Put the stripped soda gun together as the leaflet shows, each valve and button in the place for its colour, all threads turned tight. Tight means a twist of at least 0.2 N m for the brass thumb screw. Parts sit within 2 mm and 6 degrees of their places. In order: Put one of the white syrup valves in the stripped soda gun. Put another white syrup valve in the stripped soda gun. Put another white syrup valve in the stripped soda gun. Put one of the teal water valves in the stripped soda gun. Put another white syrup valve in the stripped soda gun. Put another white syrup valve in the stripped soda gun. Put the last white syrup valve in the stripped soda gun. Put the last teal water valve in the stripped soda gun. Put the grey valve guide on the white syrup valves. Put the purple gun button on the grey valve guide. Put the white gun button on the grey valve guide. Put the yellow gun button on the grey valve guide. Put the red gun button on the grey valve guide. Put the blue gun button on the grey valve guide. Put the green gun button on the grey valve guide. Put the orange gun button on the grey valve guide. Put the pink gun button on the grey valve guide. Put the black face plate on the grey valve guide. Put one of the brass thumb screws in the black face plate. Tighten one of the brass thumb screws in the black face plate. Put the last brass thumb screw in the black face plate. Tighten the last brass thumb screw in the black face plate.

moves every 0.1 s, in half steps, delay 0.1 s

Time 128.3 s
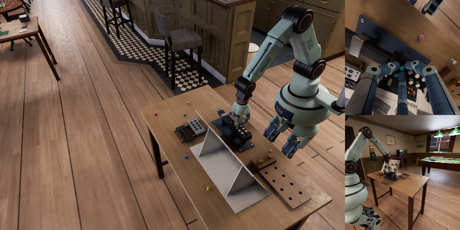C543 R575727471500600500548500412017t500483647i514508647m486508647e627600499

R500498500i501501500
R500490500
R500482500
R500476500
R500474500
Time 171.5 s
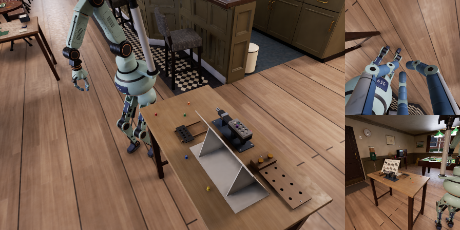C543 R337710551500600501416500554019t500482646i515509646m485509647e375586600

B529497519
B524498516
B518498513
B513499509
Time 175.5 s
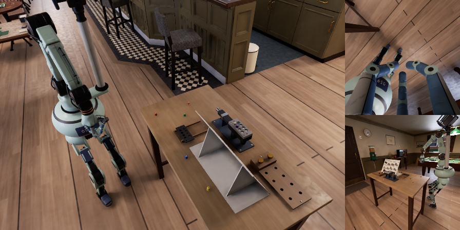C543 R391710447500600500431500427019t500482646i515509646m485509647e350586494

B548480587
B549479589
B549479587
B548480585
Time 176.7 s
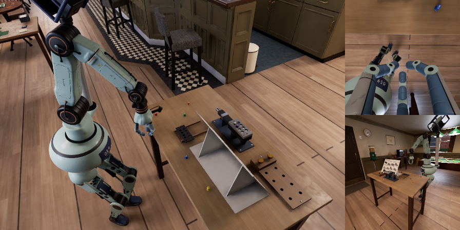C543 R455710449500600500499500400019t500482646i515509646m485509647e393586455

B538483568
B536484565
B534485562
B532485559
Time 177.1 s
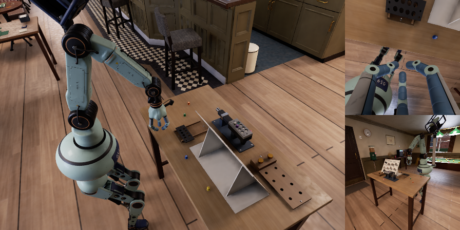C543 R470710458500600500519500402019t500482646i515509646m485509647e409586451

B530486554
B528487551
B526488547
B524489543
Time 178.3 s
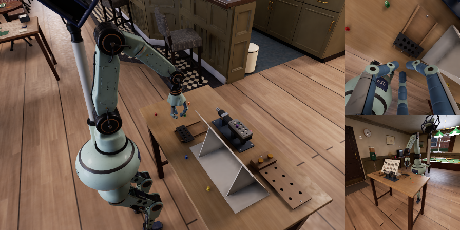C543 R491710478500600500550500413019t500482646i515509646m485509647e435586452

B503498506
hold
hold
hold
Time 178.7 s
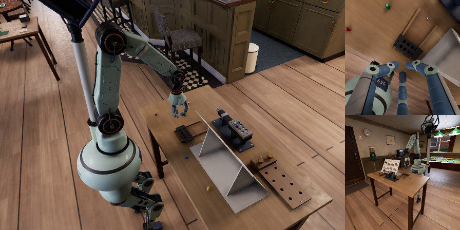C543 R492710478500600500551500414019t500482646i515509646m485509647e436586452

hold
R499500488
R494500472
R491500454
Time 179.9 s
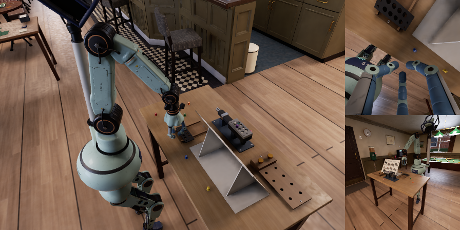C543 R488712437500600501550501414019t500482646i515509646m485509647e431584445

R538528407
R550532410
R559536418497498500500
R563538423
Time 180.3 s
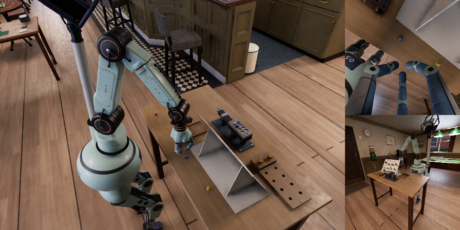C543 R498719418500600501551501414019t500482646i515509646m485509647e447589439

R564538425
R564538425
R562538426
R562538429
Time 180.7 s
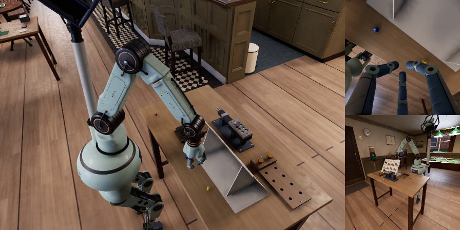C543 R511727402499600501551501414019t500482646i515509646m485509647e462598429

R558534434
R548528444
R541524454
R531524464
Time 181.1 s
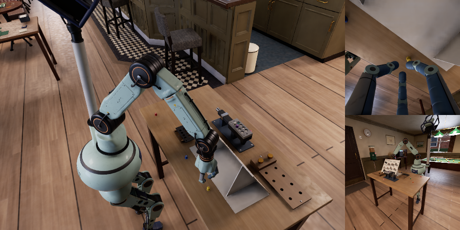C543 R522734390499600501551501414019t500482646i515509646m485509647e472607421

R522524476
R512520489
R503514498
R500508500
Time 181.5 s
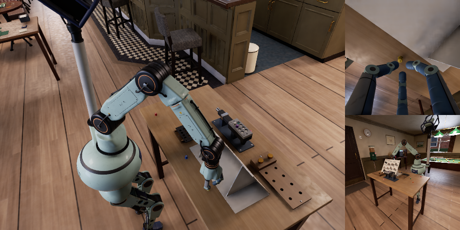C543 R525738387500600500551500414019t500482646i515509646m485509647e475611418

hold
hold
hold
R497512502t500498500i502501500m498501500
R492526503
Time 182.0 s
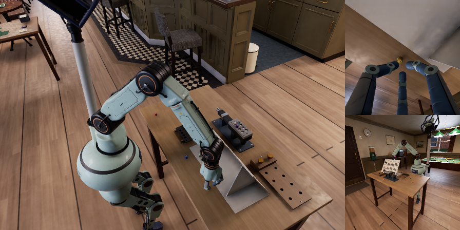C543 R525739387500600500551500414019t500482646i515509646m485509647e475611418

R492536503
R496536501
R497530502
R498520501
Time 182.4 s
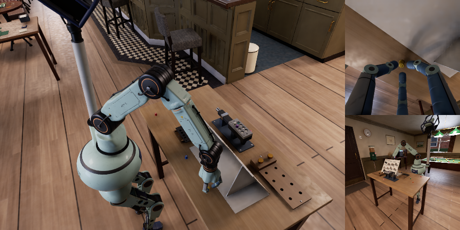C543 R524746387500600500551500414023t500480646i517510646m483510647e478615416

R500510500
hold
hold
hold
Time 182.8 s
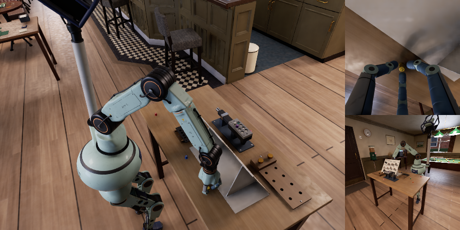C543 R524748387500600500551500414023t500480646i517510646m483510647e479616416

Rt500504500i496498500m504497500
hold
Rt500504500m505497500
Rt500504500i496498500m505498500
Rt500504501m505498500
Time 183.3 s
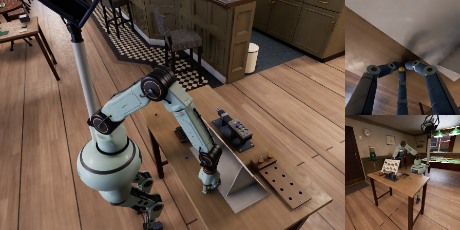C543 R524748387500600500551500414013t500485646i513508646m488507647e479616416

Rt500504500i496498500m505497499
Rt500501499i498499499m503498498
Rt500504497i494496496m507496496
Rt500508495i490494493m511494493
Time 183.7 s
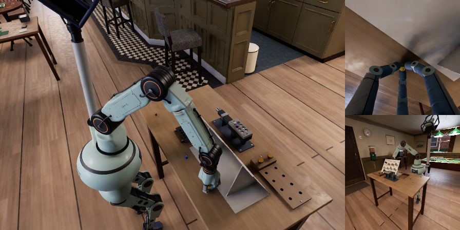C543 R524748387500600500551500414010t500487646i512507646m489506647e479616416

Ri490494494
R500492500i490495495
R500480500m510494494
R498462501500502500500
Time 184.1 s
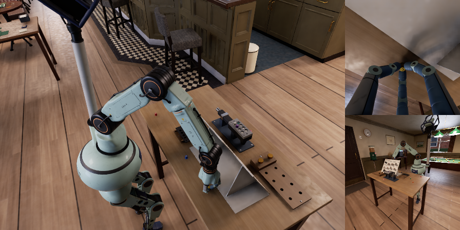C543 R524746387500600500551500414009t500487646i511506646m490506646e478614417

R498444501500504500500
R500424500498506501500
R502408499498510501500
R502400499498512501500
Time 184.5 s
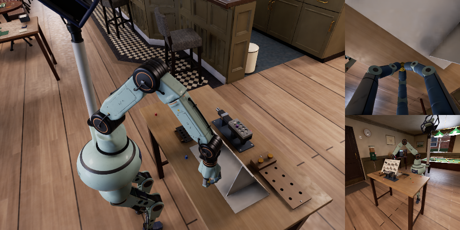C543 R524730387500600499547499412009t500487646i511506646m490506646e470606420

R502396499497514502500
R502394496498514504500
R506394495500514503500
R510394493498512501500
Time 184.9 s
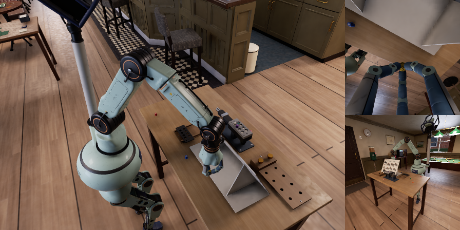C543 R525707387499600498538498407009t500487646i511506646m490506646e461598425

R511396492497512502500
R514394489498514504500
R518398487500514503500
R526400481500514503500
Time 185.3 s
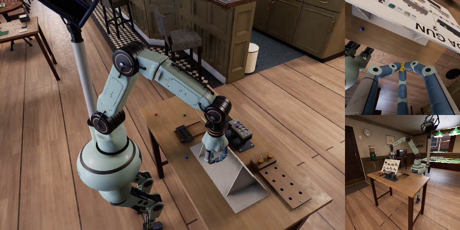C543 R528684384497600496528497404009t500487646i511506646m490506646e457595427

R535404474498514504500
R550420463498514504500
R566448451498514501500
R583478451498512501500
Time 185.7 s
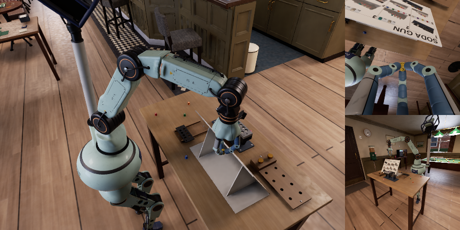C543 R538667377495600496518497402009t500487646i511506646m490506646e464601421

R594504459497512502500
R591528492497514502500
R576548535498514501500
R556554568498512501500
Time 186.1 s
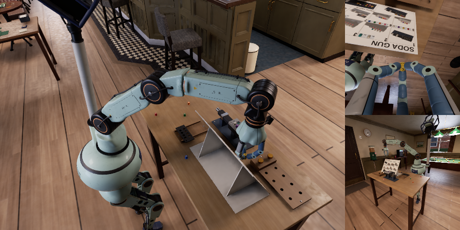C543 R556671375492600495508495400009t500487646i511506646m490506646e482620414

R536552585498512501500
R527552592498514501500
R522548593498514501500
R519548593500512500500
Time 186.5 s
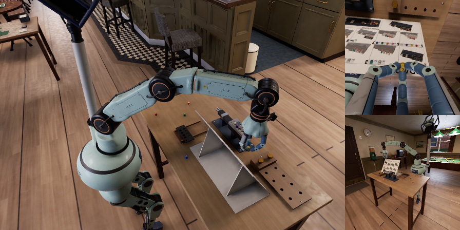C543 R562682395490599494498494400009t500487646i511506646m490506646e485620423

R519548593501512502500
R519548593500514503500
R522550596500514503500
R521550594500514500500
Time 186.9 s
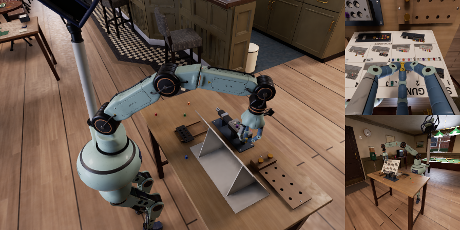C543 R566692415487599494489493401009t500487646i511506646m490506646e488623432

R519550593500514500500
R519548593501512502500
R519548593500512503500
R520546590500512503500
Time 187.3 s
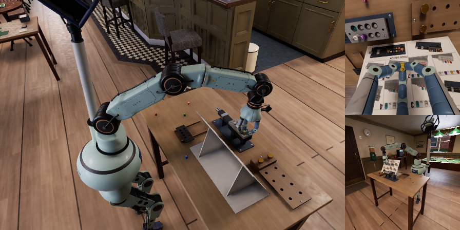C543 R570703435485599495479492403009t500487646i511506646m490506646e493630441

R519544586501512502500
R517540577501512502500
R515534566501510502500
R511532554500508500500
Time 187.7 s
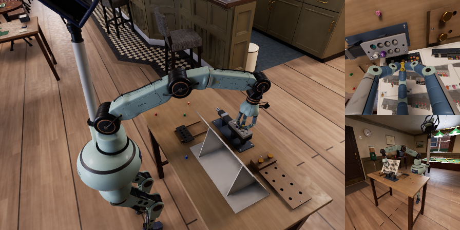C543 R574712453483599496471491405009t500487646i511506646m490506646e498641449

R506528538500504500500
R502524523500502500500
R502520509
R500512500502502499500
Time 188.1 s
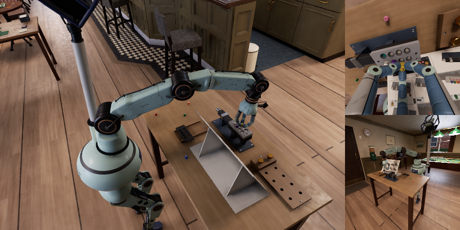C543 R575717458483598496469491405009t500487646i511506646m490506646e499645452

R499506498
hold
hold
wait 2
R498504501
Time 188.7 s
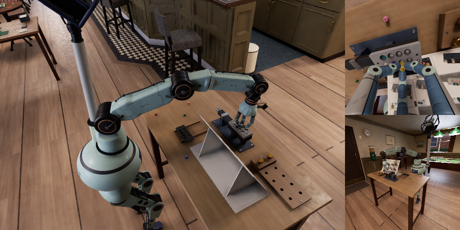C543 R575718458483599497468492406009t500487646i511506646m490506646e499644451

R495510504
R494510502
R496506501
R498502501
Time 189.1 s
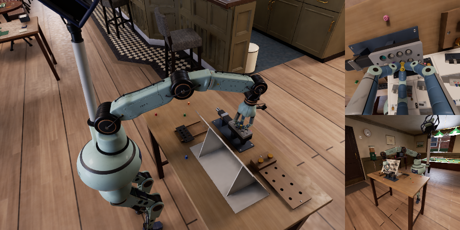C543 R574720459483599497468492406009t500487646i511506646m490506646e498643452

hold
Rm509493495
hold
hold
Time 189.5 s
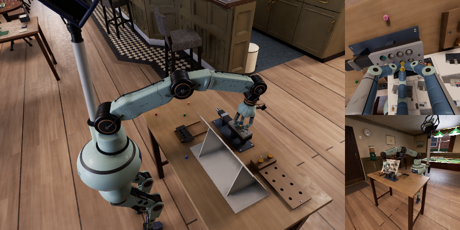C543 R574720459483599497468492406009t500487646i511506646m490506646e498643452

R499504498
R499508498
R499508498
R500506500
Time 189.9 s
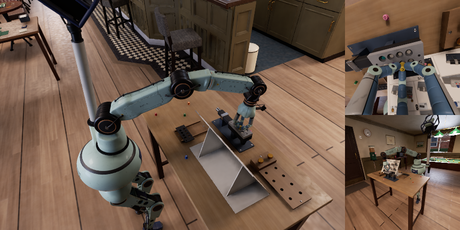C543 R573721458483599497468492406009t500487646i511506646m489505647e498643452

R500504500
R500506500
hold
R503502500
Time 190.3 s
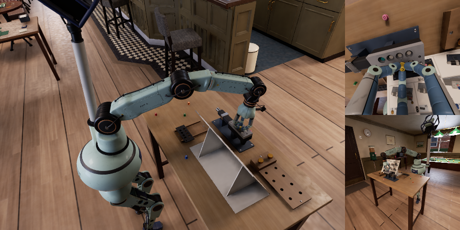C543 R573722458483599497468492406009t500487646i511506646m489505647e499643452

R503502500
R503504500
Rm510494494
hold
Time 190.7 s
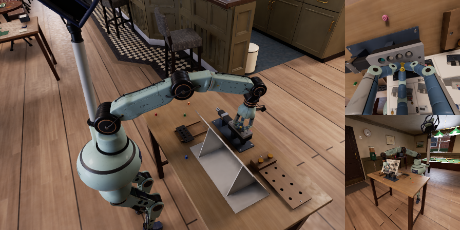C543 R574722458483599497468492406009t500488646i511506646m489506647e499644452

hold
R500504500
hold
hold
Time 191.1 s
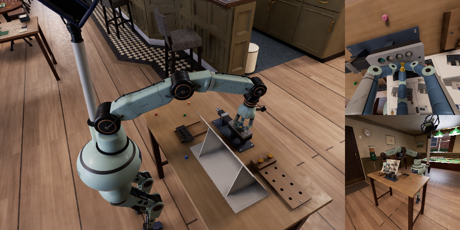C543 R574722458483599497468492406008t500488646i511507646m489506646e499644452

hold
R501496502
R500490500
R500488500
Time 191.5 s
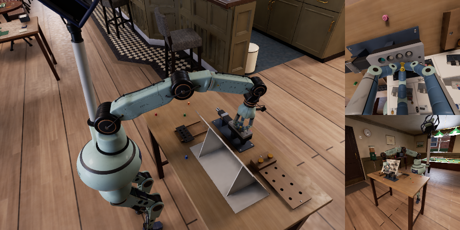C543 R574721459483599497468492406009t500488646i511506646m489506646e499643452

R500492500
R500496500
hold
hold
hold
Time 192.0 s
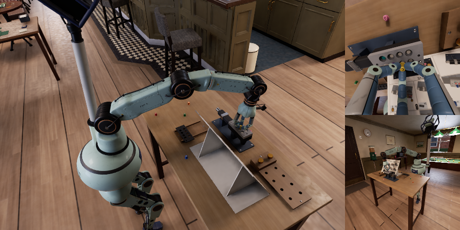C543 R574720459483599497468492406009t500488646i511506646m489506646e499643452

hold
R500502500
R497504500
R497506500
R497506500
R500506500
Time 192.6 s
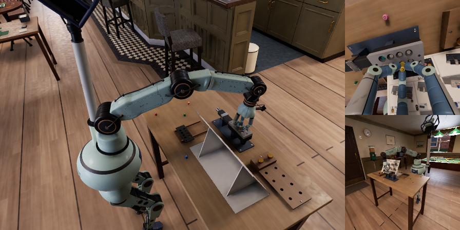C543 R573721458483599497468492406009t500488646i511506646m489506646e498642452

R500504500
R501504502t500507497i491494495m511494494
R503502500
R503502500
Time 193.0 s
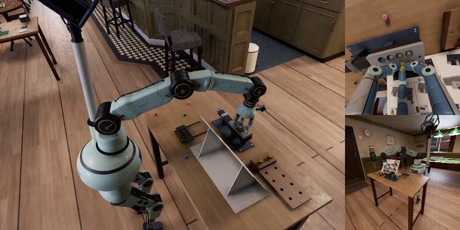C543 R573722459483599497468492406009t500487646i511506646m490506646e499643452

R503502500
hold
R500504500
hold
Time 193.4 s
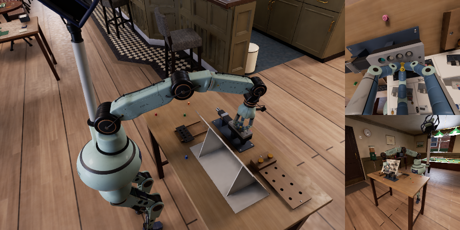C543 R574722459483599497468492406008t500487646i511506646m490506646e499644452

hold
hold
R500496500
R500490500
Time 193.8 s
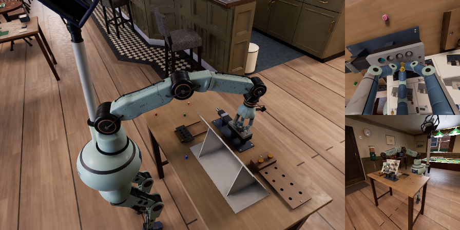C543 R574722459483599497468492406009t500487646i511506646m490506646e499643452

R500488500
R500490500
hold
hold
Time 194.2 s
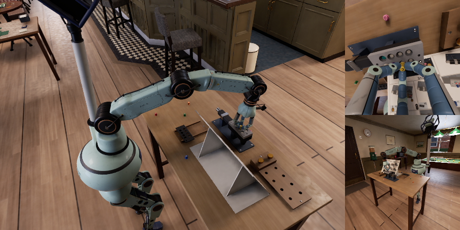C543 R574720459483599497468492406009t500487646i511506646m490506646e499643452

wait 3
R497502500
R496504498
R496506498
R497508500
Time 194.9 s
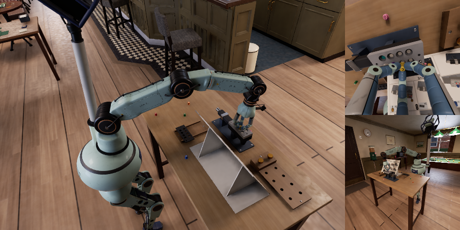C543 R573721458484599497468492406009t500487646i511506646m490506646e498642452

R500506500
R500504500
R502504499
R503504500
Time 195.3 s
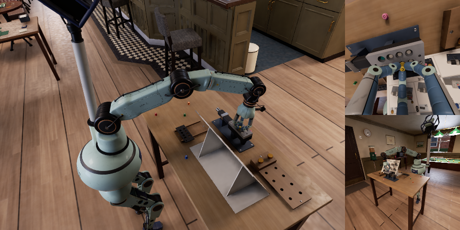C543 R573722458483599497468492406009t500487646i511506646m490506646e498642452

hold
R503502500
hold
R500502500
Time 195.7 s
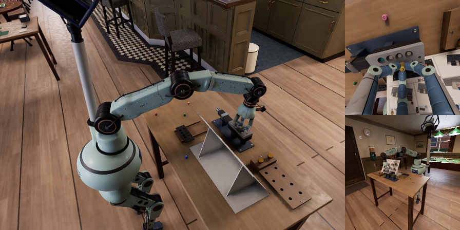C543 R573722458483599497468492406009t500487646i511506646m490506646e499643452

hold
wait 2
Rt500504498i495498497m505497497
Rt500499500i499500500m501500500
Rt500498500i502501500m498501500
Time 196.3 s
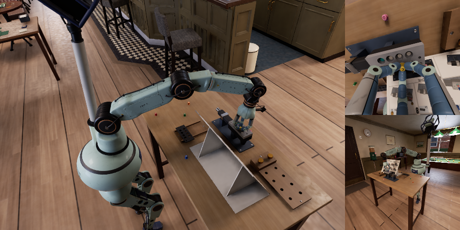C543 R573723458483599497468492406010t500487646i512507646m489506647e499643452

Rt500497500i503502500m497502500
hold
Rm497502500
Rt500499500
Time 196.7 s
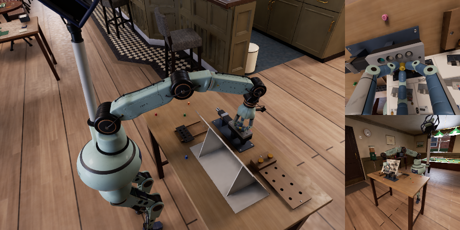C543 R573723458483599497468492406016t500484646i514508646m486508647e499643452

Rt500499500i501500500
hold
hold
R501486502i501501501
R501472502
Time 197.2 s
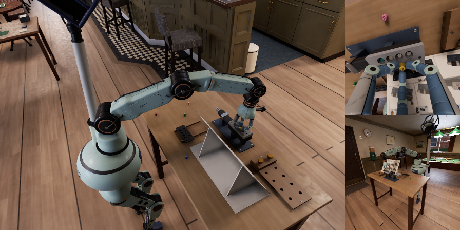C543 R573722458483599497468492406019t500483646i515508646m485509647e499643452

R498458507500498500500t500499500
R485452514500496500500
R457472530499494498500
R427498542500490497500
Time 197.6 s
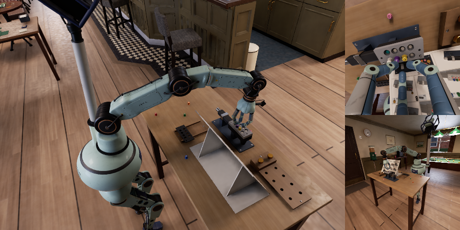C543 R570714462484599496470492405020t500482646i516509647m485509647e495634453

R410512550500490497500
R408516551502490496500
R408518551502490496500
R409518548500490497500
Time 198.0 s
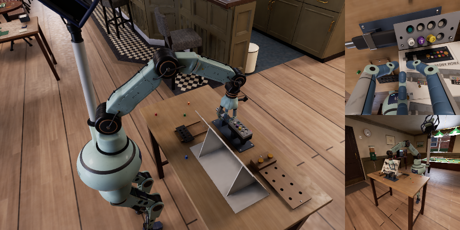C543 R550717473488599496478493403020t500482646i516509647m485509647e481615458

R407518549502490499500
R408518551502490499500
R407518552502488499500
R407518552503488498500
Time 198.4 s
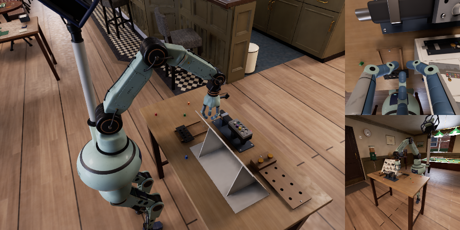C543 R530721483490599496486494401020t500482646i516509647m485509647e470606463

R407518549503490498500
R407518549502490499500
R407518552502490499500
R407518552502490496500
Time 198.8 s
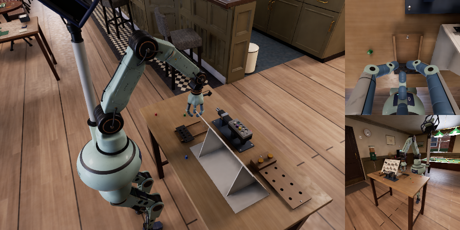C543 R510725494493600496493496400020t500482646i516509647m485509647e460600466

R408518551502490496500
R408516551503490498500
R410518550504490499500
R407518549503490498500
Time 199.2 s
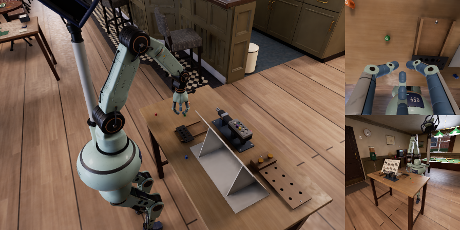C543 R489729505496600497501497400020t500482646i516509647m485509647e452597471

R407518549502490499500
R407518552502490499500
R413518550504490499500
R421516544504490499500
